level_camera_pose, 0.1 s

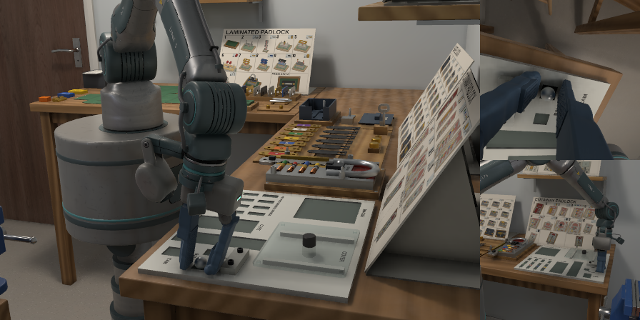R -89 399 797, -19 98 6, -93 -20 32, 28. Base. Camera 423, -1 29 96, 100 3 0
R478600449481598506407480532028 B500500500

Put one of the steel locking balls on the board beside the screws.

R478600449481598507407480531033
